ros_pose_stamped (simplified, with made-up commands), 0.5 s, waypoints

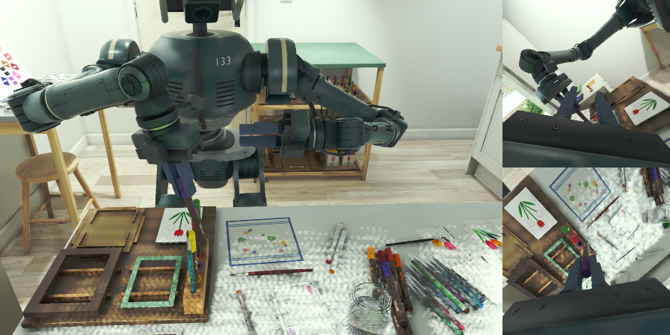R 491 -5 238, 0 22 -98, 46 87 20, 15. L 386 109 295, 0 -100 0, -57 1 -82, 34. Base. Camera 1084 92 601, -88 4 -48, 4 100 0
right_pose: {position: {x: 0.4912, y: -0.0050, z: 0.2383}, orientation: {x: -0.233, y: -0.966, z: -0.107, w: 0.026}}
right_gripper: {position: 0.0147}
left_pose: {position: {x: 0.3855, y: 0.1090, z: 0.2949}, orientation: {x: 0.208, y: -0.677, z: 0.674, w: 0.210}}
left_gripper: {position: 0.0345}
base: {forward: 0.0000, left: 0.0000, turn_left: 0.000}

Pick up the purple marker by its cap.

right_pose: {position: {x: 0.4677, y: -0.0241, z: 0.2759}, orientation: {x: -0.240, y: -0.892, z: -0.369, w: 0.104}}
right_gripper: {position: 0.0000}
left_pose: {position: {x: 0.3856, y: 0.1087, z: 0.2949}, orientation: {x: 0.208, y: -0.677, z: 0.673, w: 0.211}}
base: {forward: -0.0001, left: 0.0000, turn_left: 0.000}
